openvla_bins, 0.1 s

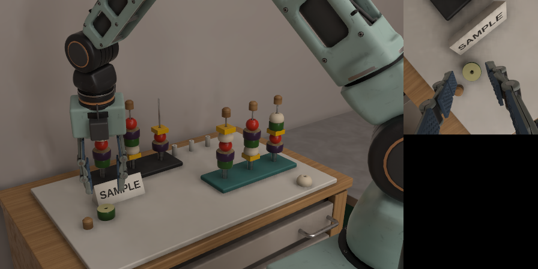R -195 93 900, -4 84 53, 98 -8 20, 49. Base. Camera 517, 0 -93 -37

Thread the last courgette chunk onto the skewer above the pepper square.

128 135 130 128 129 128 91 128 128 128
